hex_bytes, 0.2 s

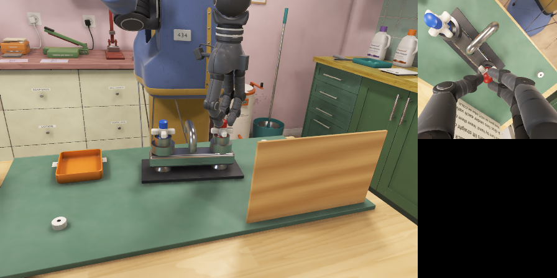R 50 252 691, 1 100 2, 55 -2 83, 7, tips 0 -19 176, 15 10 178, -15 12 178. Base. Camera 410, 3 41 91, 100 -6 0

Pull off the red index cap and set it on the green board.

8028037F1800800800FFF80081B7EE8007DA7F18007E77F5800800800
